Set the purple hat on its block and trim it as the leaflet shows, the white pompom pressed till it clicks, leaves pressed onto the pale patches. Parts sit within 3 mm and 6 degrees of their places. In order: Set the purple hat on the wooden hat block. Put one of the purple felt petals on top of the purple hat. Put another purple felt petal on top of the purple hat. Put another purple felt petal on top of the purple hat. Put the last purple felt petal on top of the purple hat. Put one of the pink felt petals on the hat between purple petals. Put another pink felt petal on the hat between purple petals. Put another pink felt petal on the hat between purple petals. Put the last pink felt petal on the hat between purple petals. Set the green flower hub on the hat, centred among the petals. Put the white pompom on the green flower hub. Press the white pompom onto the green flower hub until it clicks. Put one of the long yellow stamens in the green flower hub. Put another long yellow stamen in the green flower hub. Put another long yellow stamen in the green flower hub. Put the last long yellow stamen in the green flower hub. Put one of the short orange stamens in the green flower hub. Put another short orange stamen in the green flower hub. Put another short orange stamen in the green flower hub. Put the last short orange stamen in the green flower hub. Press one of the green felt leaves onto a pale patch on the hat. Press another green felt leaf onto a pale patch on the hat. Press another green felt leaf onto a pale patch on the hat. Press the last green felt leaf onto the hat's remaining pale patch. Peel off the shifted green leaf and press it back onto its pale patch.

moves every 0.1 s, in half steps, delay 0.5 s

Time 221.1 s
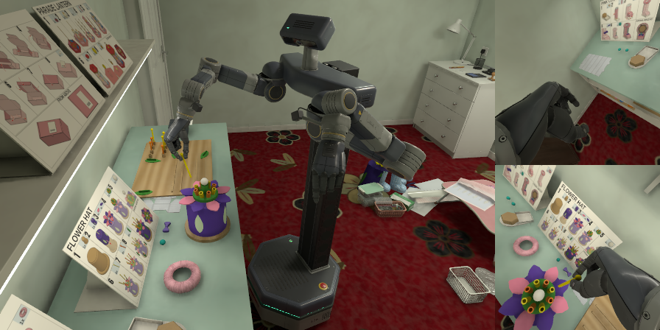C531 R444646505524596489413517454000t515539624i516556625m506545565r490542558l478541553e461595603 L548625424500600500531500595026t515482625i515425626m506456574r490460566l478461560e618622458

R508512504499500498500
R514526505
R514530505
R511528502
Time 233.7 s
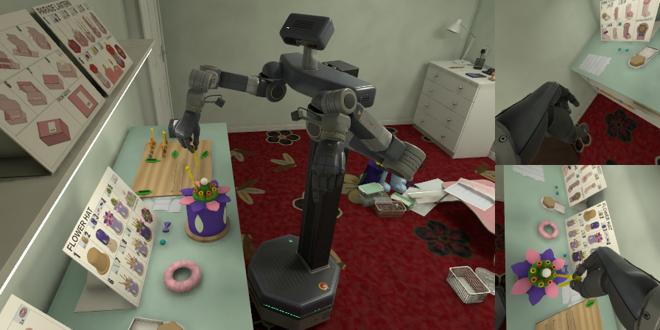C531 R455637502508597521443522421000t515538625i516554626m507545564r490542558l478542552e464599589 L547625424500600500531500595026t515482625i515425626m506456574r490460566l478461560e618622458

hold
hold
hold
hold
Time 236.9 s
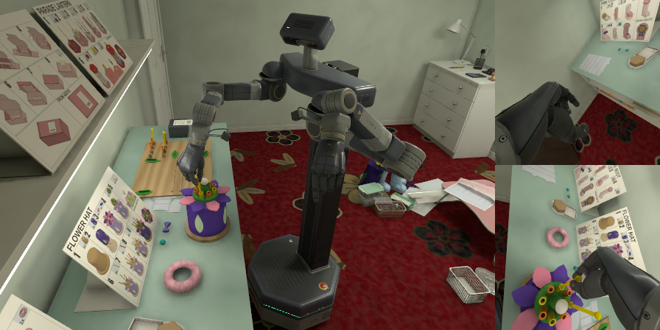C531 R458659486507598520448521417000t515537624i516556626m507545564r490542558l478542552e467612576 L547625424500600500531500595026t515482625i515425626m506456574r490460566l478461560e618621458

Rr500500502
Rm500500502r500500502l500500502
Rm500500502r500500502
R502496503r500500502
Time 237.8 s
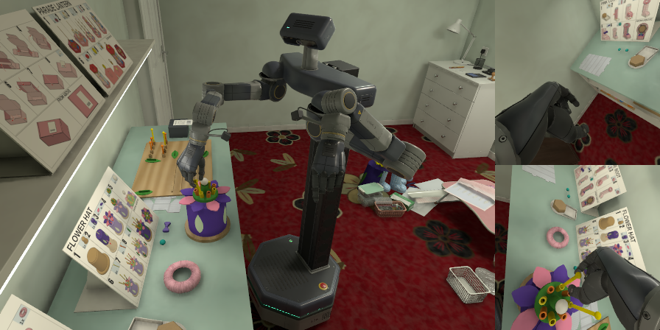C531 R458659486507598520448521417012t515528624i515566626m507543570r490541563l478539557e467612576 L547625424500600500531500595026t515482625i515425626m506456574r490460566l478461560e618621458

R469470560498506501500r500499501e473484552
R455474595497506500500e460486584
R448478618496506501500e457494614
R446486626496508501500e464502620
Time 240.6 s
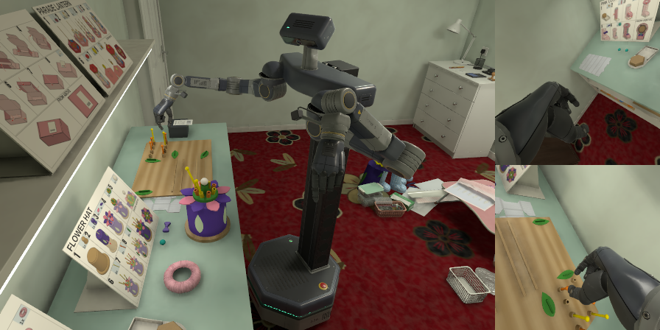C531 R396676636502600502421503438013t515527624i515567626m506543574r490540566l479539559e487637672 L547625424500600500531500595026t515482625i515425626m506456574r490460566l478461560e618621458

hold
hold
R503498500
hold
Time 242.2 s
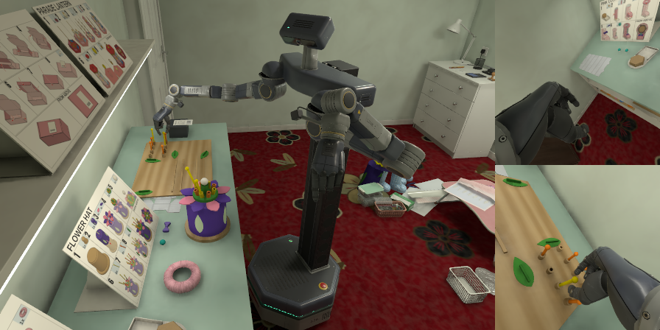C531 R386698661501600500418500443013t515527624i515567626m506543574r490540566l479539559e480642664 L547625425500600500531500595026t515482625i515425626m506456574r490460566l478461560e618622458

Rt500504500i500496500
Rt500504500i501496500
Rt500501500i500499500
Rt501505498i501496498m500500499r500500499l500500499
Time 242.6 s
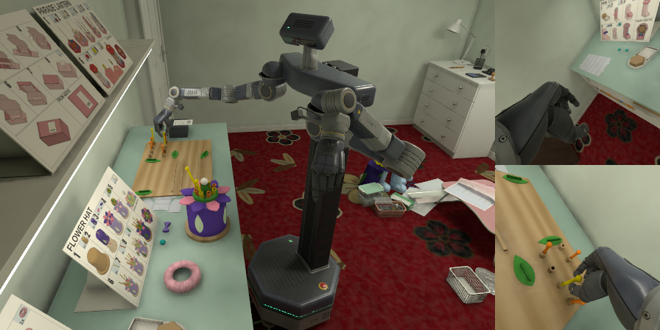C531 R386700661501600500418500443003t515533624i516559625m506543574r490540566l479539559e480643664 L547625425500600500531500595026t515482625i515425626m506456574r490460566l478461560e618622458

Rt501506498i501495498m500500497r500500497l500500497
R501486502t500507498i501493498
R503472500m500500497r500500497
R503466500m500500497r500500497l501501498
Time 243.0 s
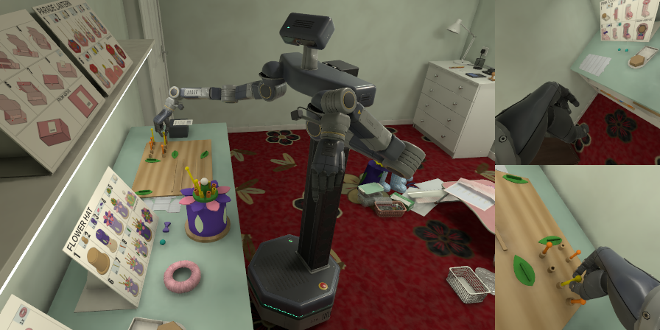C531 R386700661501600500418500443000t515536625i516556626m506543574r490540566l479539559e480643664 L547625424500600500531500595026t515482625i515425626m506456574r490460566l478461560e618622458

R500464497500498500500m500500497l501501498
R493452483500494503500t501507498m500500497r500500497l500501498
R487440465498486504500m500500497l500500498e486470495
R501430434498480504500i501494498m500500497r499501498l500500498e498474507
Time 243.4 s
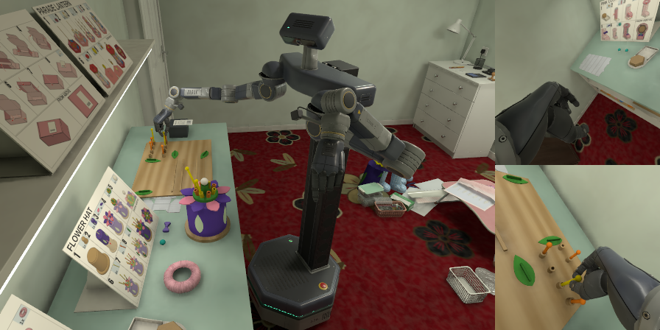C531 R386699661501600500418500443000t515537624i516556625m506543572r490540564l479539557e480643664 L547625425500600500531500595026t515482625i515425626m506456574r490460566l478461560e618622458

R519426407499478506500e515490517
R536432394498476507500m500501498r500501499l500501499e521500519
R547440391498474507500e519502516
R553450389496474505500r500501499e512504509
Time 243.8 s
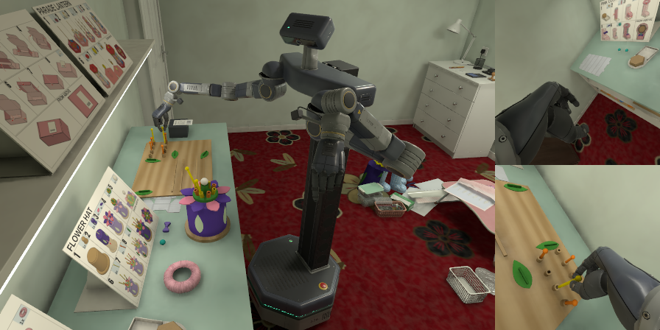C531 R384689658499600499420499440000t515537624i516555625m506543568r491540560l479540554e479638665 L547625425500600500531500595026t515482625i515425626m506456574r490460566l478461560e618622458

R554454388495476506500e506502505
R556456387495476506500e500502500
R560460389496474505500e494502495
R561462391494474505500e488498491
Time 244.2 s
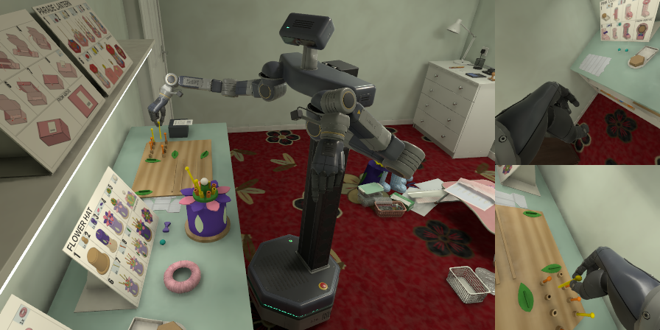C531 R388675641495600498430495429000t515538624i516555625m506544565r490541559l479541553e482637668 L547625424500600500531500595026t515482625i515425626m506456574r490460566l478461560e618621458

R563464389494474505500e486498488
R564466388494474505500e480498483
R564468391494476505500e472494476
R567470391495476504500e470492472
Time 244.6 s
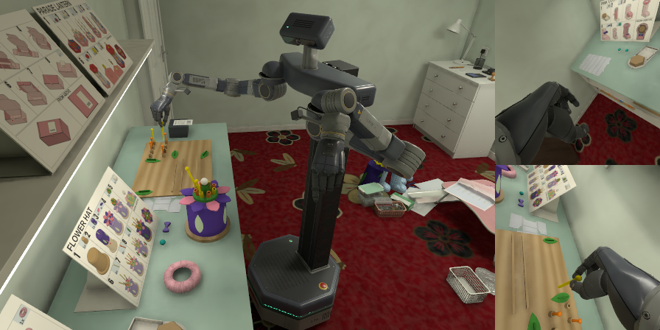C531 R401664612491599494448490415000t515538624i516555625m506545564r490542558l479541552e484637670 L547625424500600500531500595026t515482625i515425626m506456574r490460566l478461560e618622458

R568470393494474505500e468496466
R568472393494474505500e466494463
R571476394494476505500e461492454
R573478394492476503500e461494447
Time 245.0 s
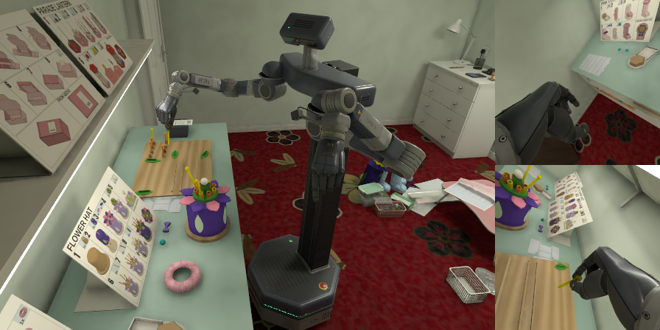C531 R413657590488599489464485408000t515538624i516555625m506545564r490542558l479541552e481636667 L547625424500600500531500595026t515482625i515425626m506456574r490460566l478461560e618622458

R573478394492476503500e461490444
R576482397492474503500e462488438
R579484398492474503500
R581488401492476503500
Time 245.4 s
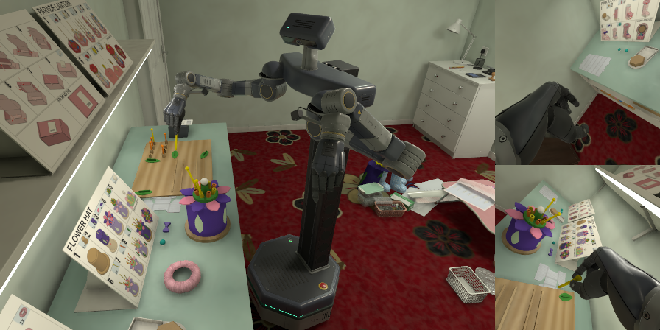C531 R428650565487598483483481403000t515538624i516555625m506545564r490542558l479541552e474634660 L547625424500600500531500595026t515482625i515425626m506456574r490460566l478461560e618622458

R583494407492476503500e473496423
R577504429493480500500e483500443
R564512455494484499500
R537510483
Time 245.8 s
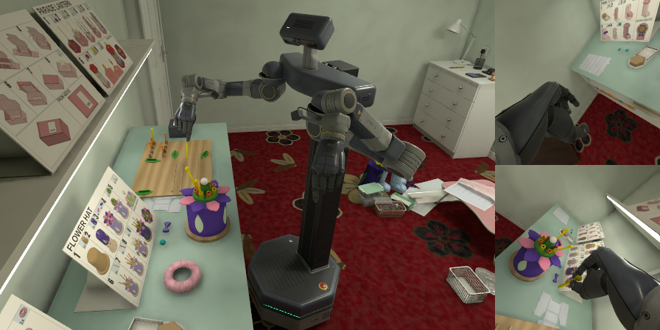C531 R447645538489596475505476403000t515538624i516555625m506545564r490542558l479541552e463631643 L547625424500600500531500595026t515482625i515425626m506456574r490460566l478461560e618622458

R512502499
R501500504498500501500
Rt502506498r500501499
hold
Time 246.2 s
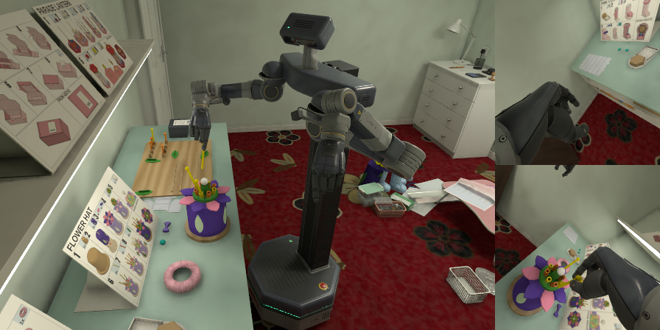C531 R463645520492595470520472406000t515538624i516555625m506545564r490542558l479541552e459631632 L547625424500600500531500595026t515482625i515425626m506456574r490460566l478461560e618622458

R500512500
R499524498497500500500
R499528498
R498528497
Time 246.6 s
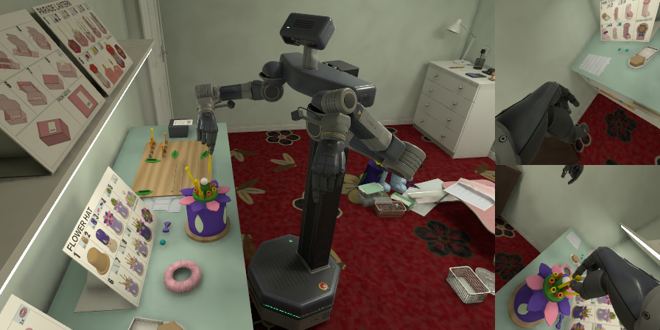C531 R467646517493595468523471407000t515538624i516555625m506545564r490542558l479541552e459632630 L547625424500600500531500595026t515482625i515425626m506456574r490460566l478461560e618622458

R499524496
R500520497
R500518497
R500516497
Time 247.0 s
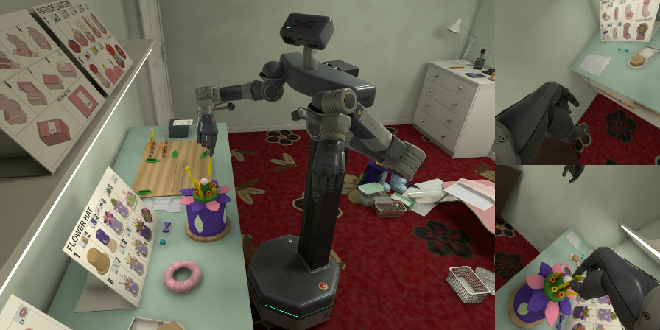C531 R467650516493594467524470408000t516538624i516555625m506545564r490543557l479541552e460636630 L548625424500600500531500595026t515482625i515425626m506456574r490460566l478461560e618622458

R499516498
R499516498
hold
R501502502
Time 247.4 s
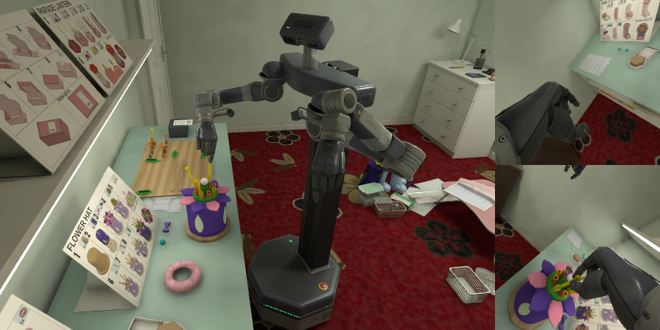C531 R467655515493594467524470408000t516538624i516555625m506545564r490543557l479541552e460638629 L547625424500600500531500595026t515482625i515425626m506456574r490460566l478461560e618622458

hold
hold
hold
hold
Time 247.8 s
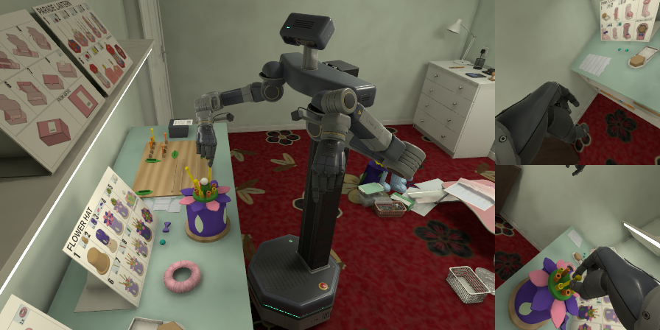C531 R466659514493594467523470408000t516538624i516555625m506545564r490543557l479541552e461641629 L547625424500600500531500595026t515482625i515425626m506456574r490460566l478461560e618622458

hold
hold
hold
hold
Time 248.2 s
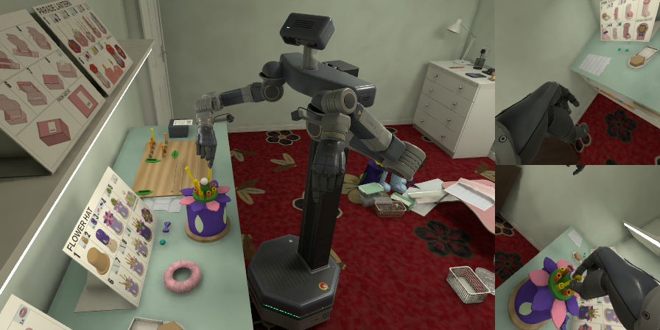C531 R466659514493594467523470408000t516538624i516555625m506545564r490543557l479541552e461641629 L547625424500600500531500595026t515482625i515425626m506456574r490460566l478461560e618622458

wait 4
Rt500503499i500496498
Rt500501500i500499500
Rt500499500i500502500
Rt500498500i500503500
Rt500496500i499504500
Rt500493500i499508500m500500502r500499502l500499501
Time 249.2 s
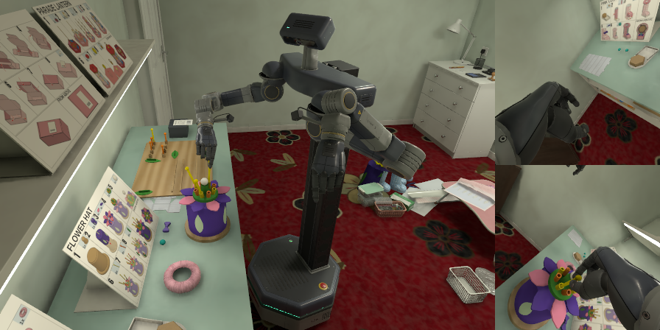C531 R466659514493594467523470408000t516538624i516555625m506545564r490543557l479541552e461641629 L547625424500600500531500595026t515482625i515425626m506456574r490460566l478461560e618622458

Rt500493500i499508500l500498503
Rm500497505r500497504
Rm500498505r500497504l501498503
Rm500500503l501499503
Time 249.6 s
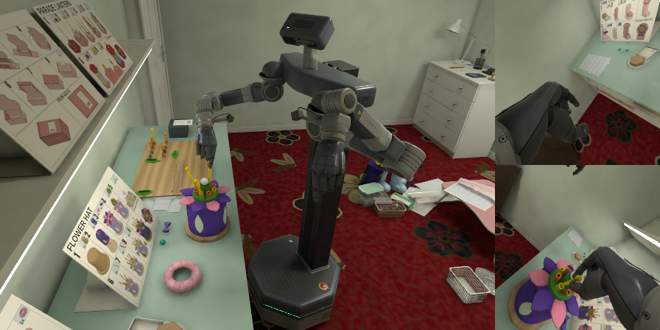C531 R466659514493594467523470408000t516536624i516557625m506545564r490543557l479541552e461641629 L547625424500600500531500595026t515482625i515425626m506456574r490460566l478461560e618622458

R504490505m500500502r500500502
R504476509m500500502r500500502l500500502
R505464514m500500502
R503460515m500500502r500500502l500500501
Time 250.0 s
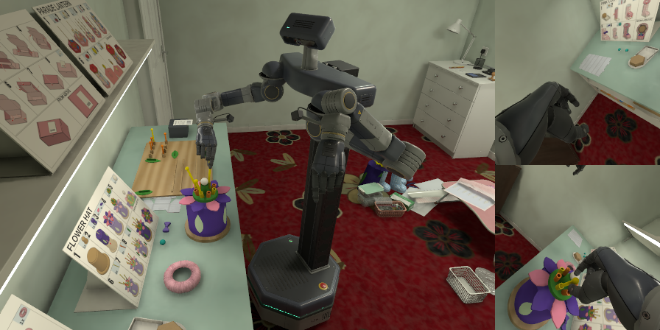C531 R466659514493594467523470408010t516529624i515565625m506543568r490540561l478539555e461641629 L547625424500600500531500595026t515482625i515425626m506456574r490460566l478461560e618622458

R490470520500504500500t500499500i500501500r500501501l500501501
R462490530503516500500m500501502r500501501
R437506546504528499500r500501501e509490543
R423516571506536498500e518494561
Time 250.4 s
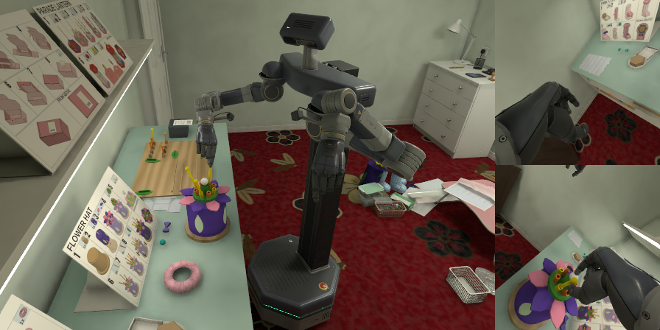C531 R467656515493594467524469408011t516528624i515566625m507542571r490539564l479538558e460639629 L547625424500600500531500595026t515482625i515425626m506456574r490460566l478461560e618622458

R417520590506542498500e527502574
R419522599505544496500e534506574
R422522600505544496500e537506567
R425524600505542496500e538506562
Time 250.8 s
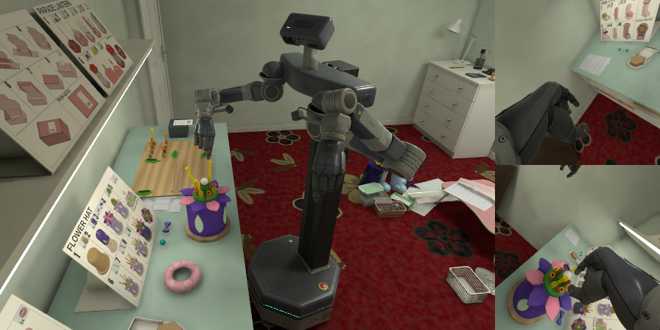C531 R461651520490595469516471406012t515528624i515567625m507543573r490540565l478539559e461636635 L548625424500600500531500595026t515482625i515425626m506456574r490460566l478461560e618621458

R427524603505542496500e539504556
R427522603506544495500e536506546
R428522605506544495500e534504540
R431524605504544495500e532504534
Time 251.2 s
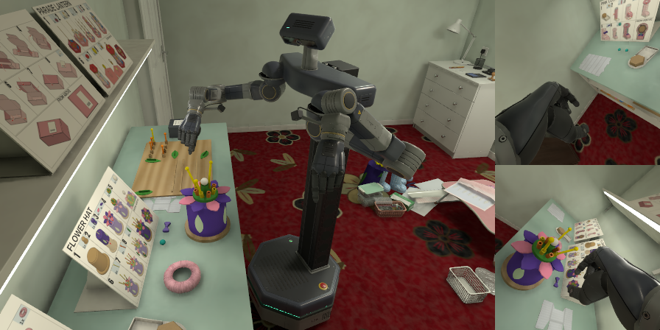C531 R444656537485596476488474404013t515527624i515567625m507543574r490540566l479539559e466637647 L547625424500600500531500595026t515482625i515425626m506456574r490460566l478461560e618622458

R431526605504544495500e530502530
R432524607504542495500e525500524
R432524607504542495500e523504521
R432524607502544496500e515502514
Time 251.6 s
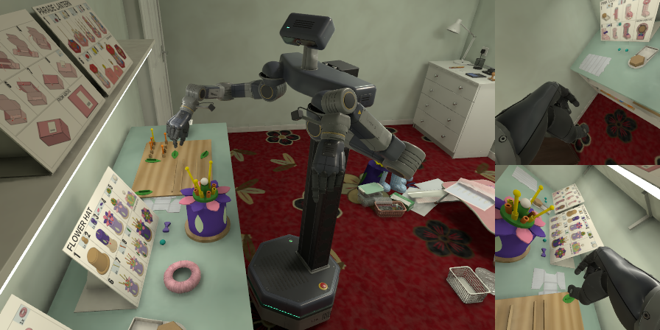C531 R425662563482597487452479415013t515527624i515567625m507543574r490540566l479539559e477639662 L547625424500600500531500595026t515482625i515425626m506456574r490460566l478461560e618621458

R433524609501544494500e510498510
R434522610501544494500e504496505
R436524609501544494500e499500498
R437524611501544494500e494496495
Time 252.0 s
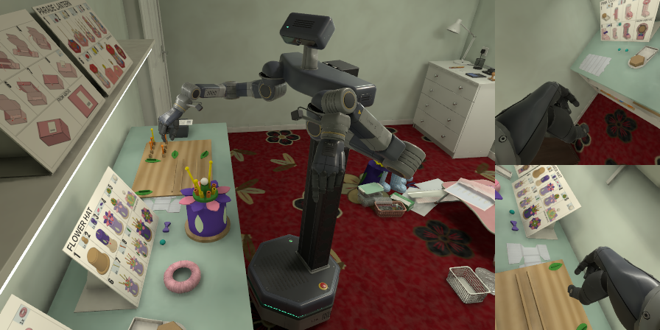C531 R409667587483598495426484435013t515527624i515567625m507543574r490540566l479539559e483640668 L547625424500600500531500595026t515482625i515425626m506456574r490460566l478461560e618622458

R440524611501542494500e488496491
R440524611499542496500e483494487
R440524611499544496500e476490481
R442524614499544496500e468488474
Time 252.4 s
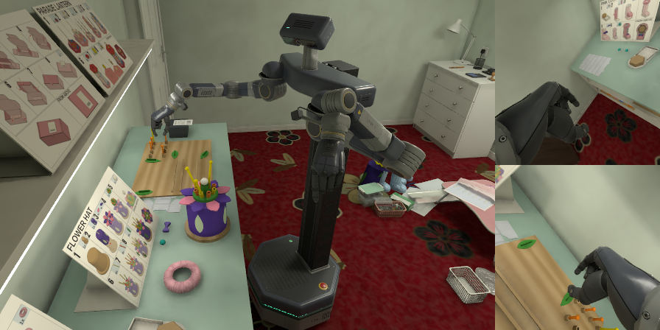C531 R396673608487599500409488460013t515527624i515567625m507543574r490540566l479539559e485639669 L547625424500600500531500595026t515482625i515425626m506456574r490460566l478461560e618622458

R448524612498542497500e465486469
R457522604496538498500
R465518598498536497500e459494451
R486516585499532498500
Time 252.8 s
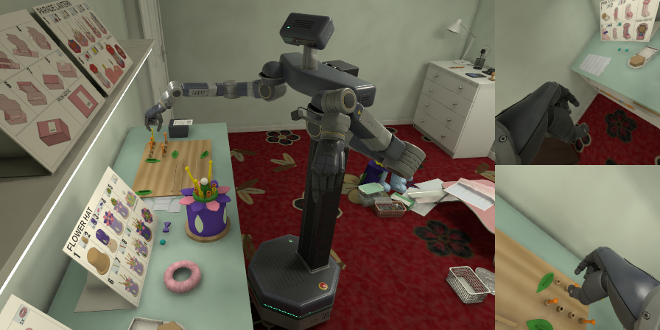C531 R380679637493600503400493496013t515527624i515567625m507543574r490540566l479539559e481638666 L547625424500600500531500595026t515482625i515425626m506456574r490460566l478461560e618622458

R506514565499526498500
R507506537500516500500
R504500509
hold
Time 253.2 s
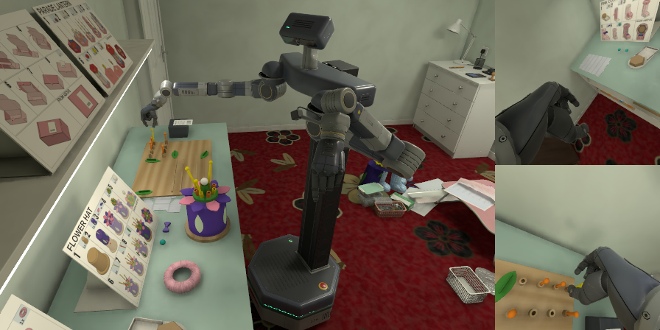C531 R370684658498600502403497524013t515527624i515567625m507543574r490540566l479539559e475636661 L547625424500600500531500595026t515482625i515425626m506456574r490460566l478461560e618621458

hold
hold
hold
hold
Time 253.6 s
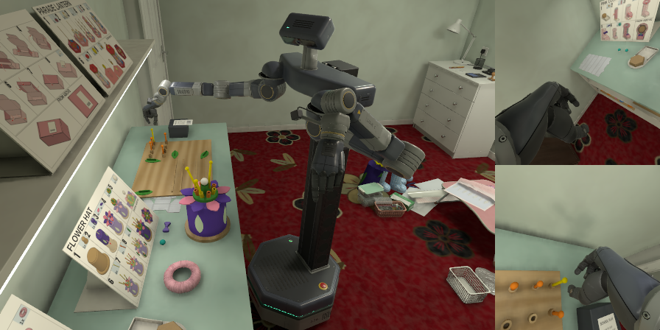C531 R369688673500600501410500543013t515527624i515567625m507543574r490540566l479539559e471635656 L547625425500600500531500595026t515482625i515425626m506456574r490460566l478461560e618622458

R502498499
hold
hold
hold
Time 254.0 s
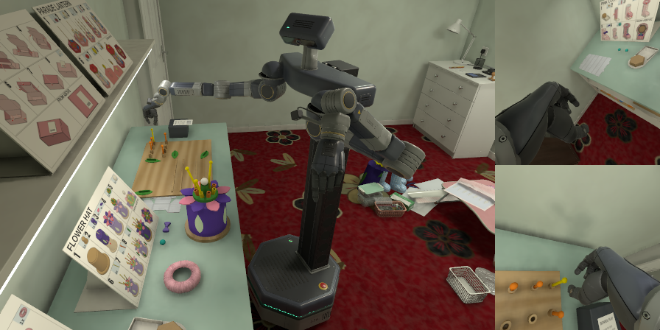C531 R369688673500600501410499543013t515527624i515567625m507543574r490540566l479539559e471635657 L547625425500600500531500595026t515482625i515425626m506456574r490460566l478461560e618622458

R499516496
R495534494
R495540494
R498536497
R502534499
R503528500t500504500i500496500
R503516500i500495500
